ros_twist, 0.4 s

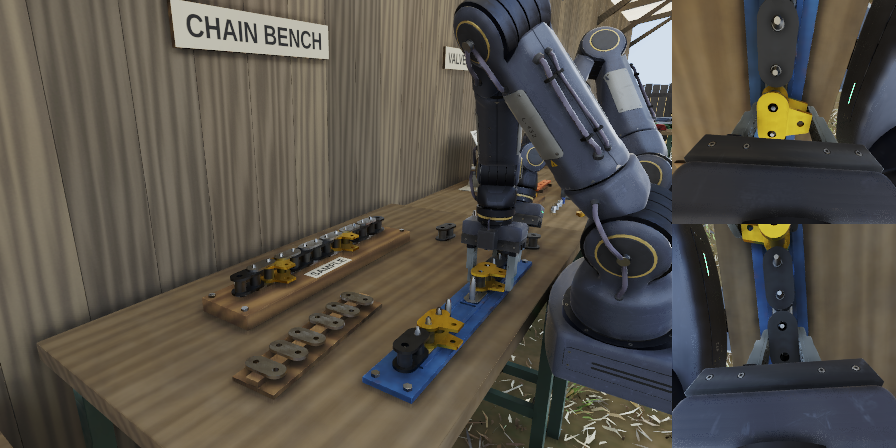R 299 -66 42, 0 38 -93, 100 0 0, 36. L 285 85 38, 0 0 -100, -100 0 0, 64. Base. Camera 33 902 397, 59 -76 -28, -79 -61 -2

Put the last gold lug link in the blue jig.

right_twist: {linear: {x: -0.001, y: 0.001, z: -0.023}, angular: {x: -0.01, y: -0.02, z: 0.00}}
right_gripper: {position: 0.051}
left_twist: {linear: {x: -0.001, y: -0.001, z: -0.024}, angular: {x: 0.00, y: 0.00, z: 0.00}}
left_gripper: {position: 0.079}
cmd_vel: {linear: {x: 0.000, y: 0.000}, angular: {z: 0.000}}
